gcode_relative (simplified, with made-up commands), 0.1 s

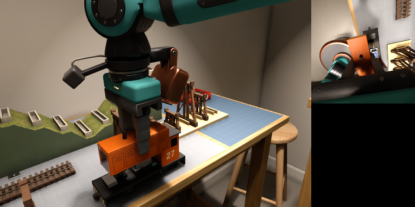R 406 232 133, 0 0 -100, 100 -4 0, 42. Camera 105 412 341, 74 -57 -37, -63 -78 -5

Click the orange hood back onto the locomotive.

G91 G1 X8.8 Y-1.2 Z-1.9 A0.0 B0.0 C0.0 S34.3
